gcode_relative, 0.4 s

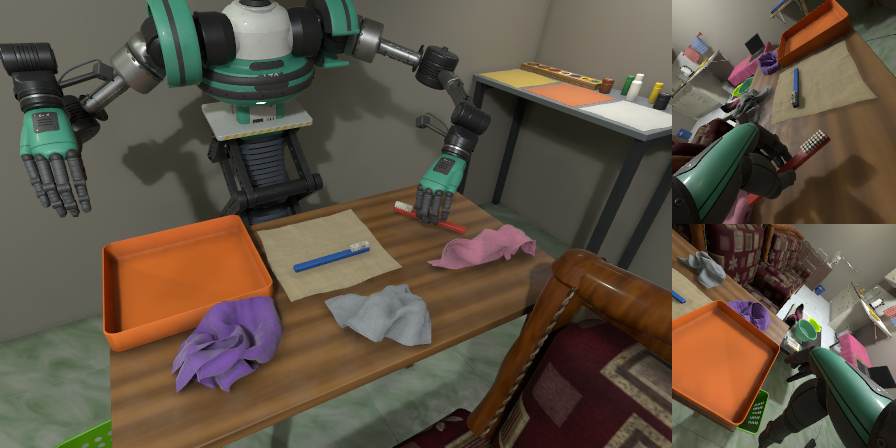R 399 -443 192, 0 0 -100, 100 0 0, 96, tips 15 -12 123, 21 106 124, 4 106 125, -13 107 122, -28 104 102. L 555 199 47, -1 -1 -100, -40 91 0, 11, tips 16 -34 124, 21 -60 126, 4 -59 125, -12 -57 122, -28 -56 109. Base. Camera 1140 -333 541, -73 38 -56, 46 89 1

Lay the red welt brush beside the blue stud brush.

T2 G91 G1 X-5.3 Y-29.3 Z10.3 A-1.5 B-0.9 C7.9 S0.0
